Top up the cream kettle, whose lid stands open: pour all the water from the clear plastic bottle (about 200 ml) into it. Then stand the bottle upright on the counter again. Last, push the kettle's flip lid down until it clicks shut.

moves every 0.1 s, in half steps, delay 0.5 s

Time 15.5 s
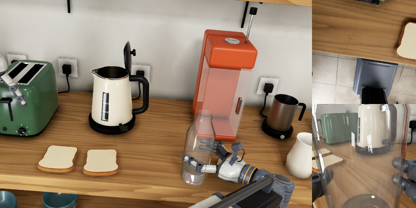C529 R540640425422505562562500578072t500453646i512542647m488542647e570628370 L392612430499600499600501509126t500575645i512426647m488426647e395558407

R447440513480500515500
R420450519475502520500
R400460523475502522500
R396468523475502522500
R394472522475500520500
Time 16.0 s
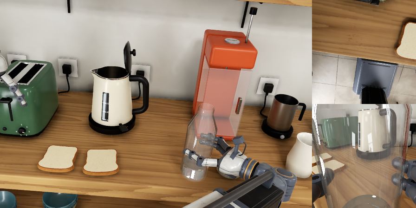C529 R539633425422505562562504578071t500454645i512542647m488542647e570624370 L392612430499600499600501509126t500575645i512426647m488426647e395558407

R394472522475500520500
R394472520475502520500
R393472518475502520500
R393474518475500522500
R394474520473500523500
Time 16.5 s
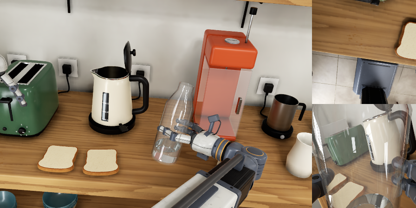C529 R517623431422505562560531574071t500454645i512542647m488542647e552615372 L392612430499600499600501509126t500575645i512426647m488426647e395558407

R394472520471502523500
R394470522471502523500
R397470527471502523500
R400470533471500523500
R403470538472500525500
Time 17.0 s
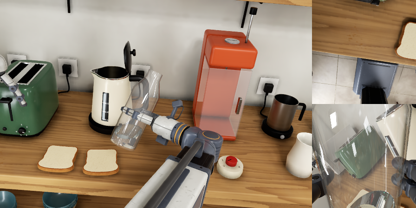C529 R490617437421504561552557564071t500454645i512542647m488543647e530610376 L392612430499600499600501509126t500575645i512426647m488426647e395558407

R406470546474500525500
R412470557473502523500
R422468566473502523500
R440472567475502520500
R457476562479500518500
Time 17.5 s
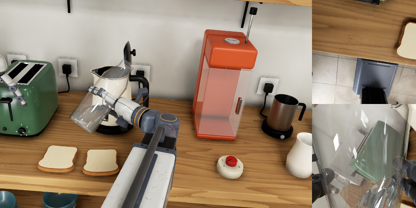C529 R463610444421503561538580545071t500454645i512542647m488543647e509605381 L392612430499600499600501509126t500575645i512426647m488426647e395558407

R476480549484500513500
R487486535489502510500
R496492515495502505500
R498494502498500502500
hold
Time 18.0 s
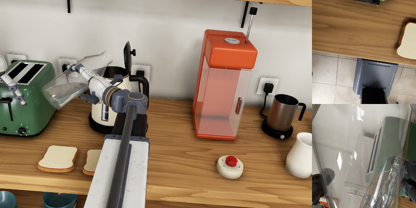C529 R443604460421502561521594525071t500454645i512542647m488543647e492601395 L392612430499600499600501509126t500575645i512426647m488426647e395558407

R502496498
hold
R502496498
hold
R504494497
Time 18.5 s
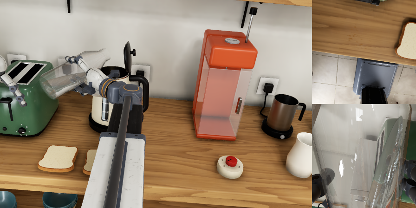C529 R440602466421501561516597518071t500454645i512542647m488543647e489599403 L392612430500600499600501509126t500575645i512426647m488426647e395558407

hold
hold
R499496496
hold
R499494496496500503500
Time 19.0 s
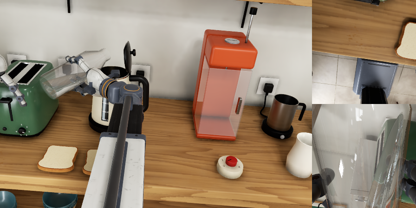C529 R440602466421501561516597519071t500454645i512542647m488543647e489599403 L392612430500600499600501509126t500575645i512426647m488426647e395558407

R499490496493500505500
R499484496487500510500
R500480498484500515500
R502478498482500515500
R502476498482500515500
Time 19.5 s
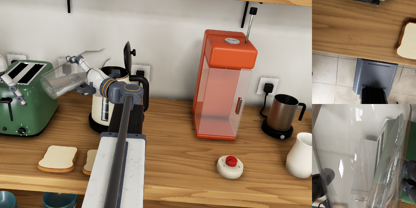C529 R441602466421501561516597518071t500454645i512542647m488543647e489599403 L392612430500600499600501509126t500575645i512426647m488426647e395558407

R502478498482500515500i500467493m500467493
R502480500486500512500
R502484500489500510500
R502484500491500508500
R502486500491500508500
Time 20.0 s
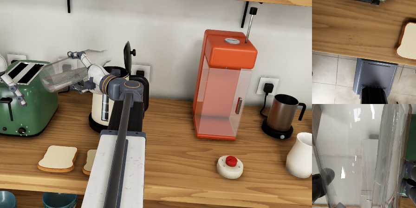C529 R441598466421501561506600506071t500454645i512542647m488543647e489597403 L392612430500600499600501509126t500575645i512426647m488426647e395558407

R502486500493500507500
R504488497493500505500
R504486497493500505500
R502486500493500505500
R502486502493500507500
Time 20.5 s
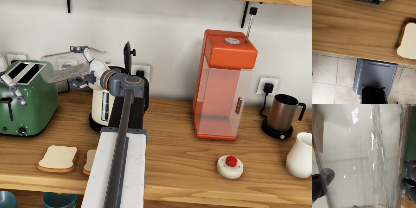C529 R441595467421500561496600495071t500454645i512542647m488543647e489594403 L392612430500600499600501509126t500575645i512426647m488426647e395558407

R502486500493500507500
R504486499493500507500
R504488499493500505500
R504488501493500505500
R502486502493500507500
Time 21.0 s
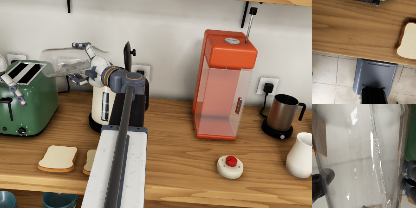C529 R442592467421500562490599488071t500454645i512542647m488542647e490592404 L392612430500600499600501509126t500575645i512426647m488426647e395558407

R502486502493500507500
R504488501493500505500
R504488501493500505500
R504488501493500507500
R504488501493500507500
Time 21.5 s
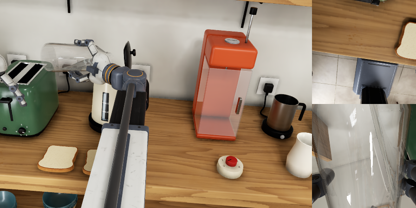C529 R443590468421499562484597481071t500454645i512542647m488542647e491591405 L392612430500600499600501509126t500575645i512426647m488426647e395558407

R504488501493500507500
R504488501493500505500
R504486501493500505500
R504486501493500507500
R505486503491500508500
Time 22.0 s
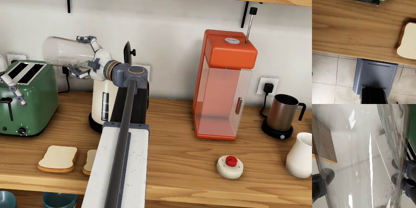C529 R443588469421498562478594475071t500454645i512542647m488542647e491589406 L392612430500600499600501509126t500575645i512426647m488426647e395558407

R507484505489500510500
R509482505489500510500
R509484505489500510500
R507484507487500510500
R507484507487500510500
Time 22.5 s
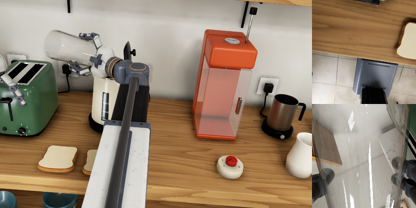C529 R444585470421498562473591468071t500454645i512542647m488542647e492587407 L392612430500600499600501509126t500575645i512426647m488426647e395558407

R507486505491500508500
R504492499495500505500
hold
hold
R500496498
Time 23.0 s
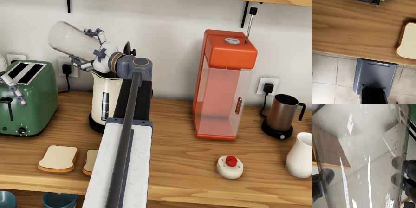C529 R446582473422497562465584459071t500454645i512542647m488542647e493585409 L392612430500600499600501509126t500575645i512426647m488426647e395558407

hold
hold
hold
hold
R499496496
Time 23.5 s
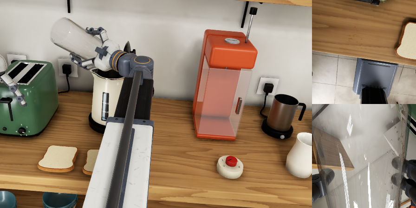C529 R447581473422497562462582456071t500454645i512542647m488542647e494584409 L392612430500600499600501509126t500575645i512426647m488426647e395558407

hold
hold
hold
R495502493507500495500
R492510487513500490500
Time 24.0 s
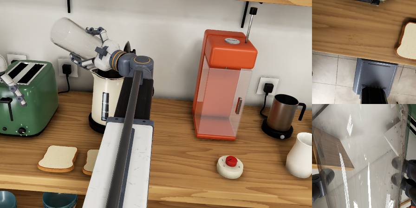C529 R447581473422497562462582456071t500454645i512542647m488542647e494584410 L392612430500600499600501509126t500575645i512426647m488426647e395558407

R487520482519500483500
R484526478527500477500
R482530479530500475500
R485532480530500475500
R489532484530500473500
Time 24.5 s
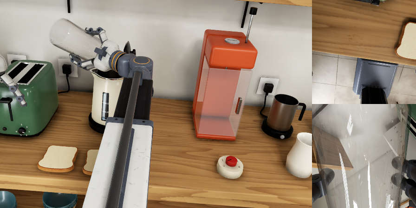C529 R446582473422497562464584459071t500454645i512542647m488542647e494584409 L392612430500600499600501509126t500575645i512426647m488426647e395558407

R490534486530500473500
R492532487532500472500
R495532483532500474500
R507532456530500475500
R522532427530500475500
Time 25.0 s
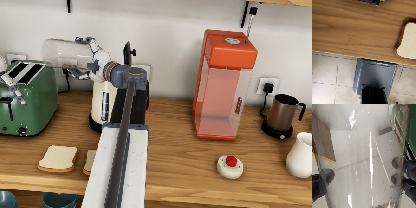C529 R442590468421499561483597480071t500454645i512542647m488542647e491590405 L392612430500600499600501509126t500575645i512426647m488426647e395558407

R543534416530498475500
R560534421532498472500
R572534433532498472500
R580532444532498474500
R588532457530498475500
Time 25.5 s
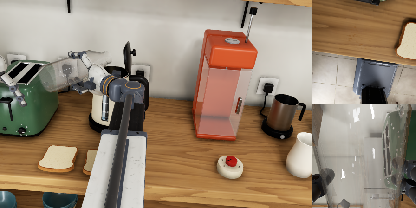C529 R442599462421500561506599508071t500454645i512542647m488542647e490596400 L392612430500600499600501509126t500575645i512426647m488426647e395558407

R594530466530500475500
R597526474530500475500
R600524479532498474500
R603522485532498472500
R606522489530500473500
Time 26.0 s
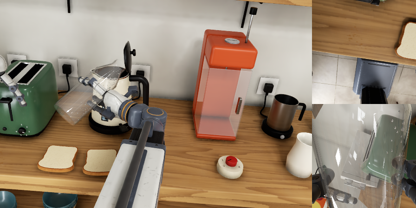C529 R459608444421502561528589535071t500454645i512542647m488542647e502603383 L392612430500600499600501509126t500575645i512426647m488426647e395558407

R606522489530500475500
R608522488532498474500
R611522488532498474500
R611524486530500475500
R609526484530500475500
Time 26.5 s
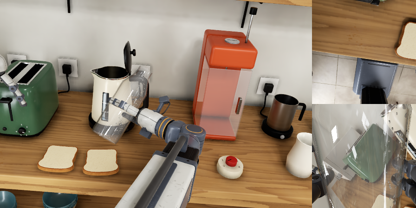C529 R484615438421503561547567557071t500454645i512542647m488542647e521608378 L392612430500600499600501509126t500575645i512426647m488426647e395558407

R605528483532500472500
R596530482532498472500
R582534480530498475500
R554540485525500480500
R529544491519500483500
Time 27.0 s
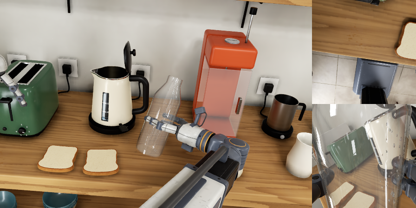C529 R512622435421504561558537572071t500454645i512542647m488542647e544613377 L392612430500600499600501509126t500575645i512426647m488426647e395558407

R510540496513500490500
R504534497
R500524498
R500516498
R498506498
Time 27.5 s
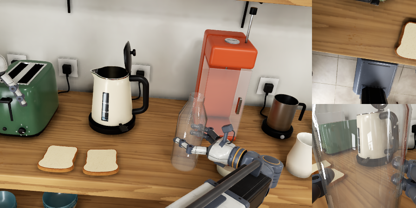C529 R533632431422505562562505578071t500454645i512542647m488542647e564621375 L392612430499600499600501509126t500575645i512426647m488426647e395558407

hold
hold
hold
hold
hold
